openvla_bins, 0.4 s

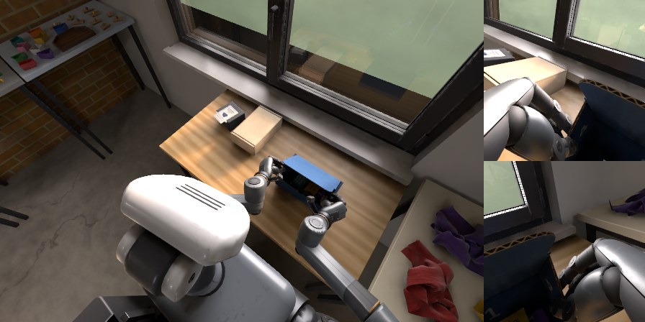R 338 144 852, 9 -26 96, 99 -6 -11, 9, tips 19 36 124, 25 66 126, 6 57 123, -13 52 120. L 170 26 931, 74 13 66, 26 85 -46, 0, tips 17 -36 123, 24 -56 126, 6 -50 122, -13 -50 119. Base. Camera 1672, -7 -51 -85

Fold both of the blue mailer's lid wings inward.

128 128 128 127 128 128 80 126 119 128 129 134 127 128 136 129 127 140 128 128 128 128 128 128 128 0 128 128 128 128 128 128 128 128 128 128 128 128 128 128 128
